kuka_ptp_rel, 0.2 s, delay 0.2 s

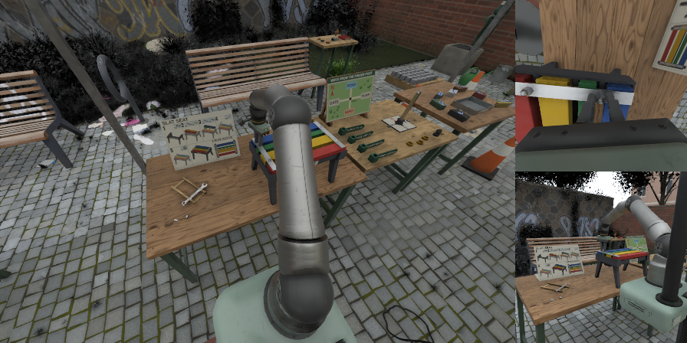R joints 19 50 11 66 -9 64 -111, 676 -155 269, 0 -1 -100, 98 22 0, 21. Torso joints 573. Camera 5 121 862, 62 -25 -75, -37 -93 0

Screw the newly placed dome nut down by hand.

PTP_REL {A1 2.90, A2 0.88, A3 5.47, A4 0.00, A5 -4.44, A6 0.48, A7 -22.57}
